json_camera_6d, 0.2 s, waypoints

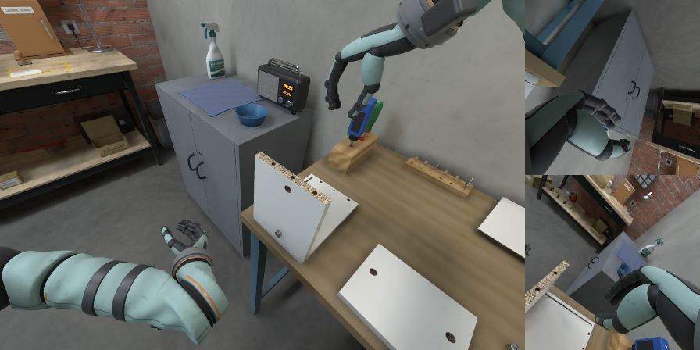R 127 -106 318, -5 73 68, -57 -58 58, 22, tips 12 22 105, 18 57 105, 4 57 106. L -193 117 449, -80 -43 42, -46 -1 -89, 26, tips 13 -20 104, 20 -58 105, 5 -59 106. Base. Head -14 32. Camera 440, 4 -73 -68
{"right": {"position": [0.127, -0.106, 0.318], "rotation": [-0.820, 0.361, -0.444, -0.571, -0.578, 0.584], "gripper": 0.022, "thumb": [0.012, 0.022, 0.105], "index": [0.018, 0.057, 0.105], "middle": [0.004, 0.057, 0.106]}, "left": {"position": [-0.193, 0.117, 0.449], "rotation": [-0.386, 0.902, 0.192, -0.462, -0.009, -0.887], "gripper": 0.026, "thumb": [0.013, -0.020, 0.104], "index": [0.020, -0.058, 0.105], "middle": [0.005, -0.059, 0.106]}, "base": [0.000, 0.000, 0.000], "head": [-0.245, 0.563]}

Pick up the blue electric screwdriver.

{"right": {"position": [0.175, -0.150, 0.371], "rotation": [-0.974, 0.121, -0.191, -0.222, -0.673, 0.706], "gripper": 0.065, "thumb": [0.012, 0.001, 0.105], "index": [0.018, 0.079, 0.106], "middle": [0.004, 0.078, 0.106]}, "left": {"position": [-0.193, 0.117, 0.449], "rotation": [-0.383, 0.903, 0.194, -0.465, -0.006, -0.885], "gripper": 0.026, "thumb": [0.013, -0.020, 0.104], "index": [0.020, -0.058, 0.105], "middle": [0.005, -0.059, 0.106]}, "base": [0.000, 0.000, 0.001], "head": [-0.245, 0.563]}
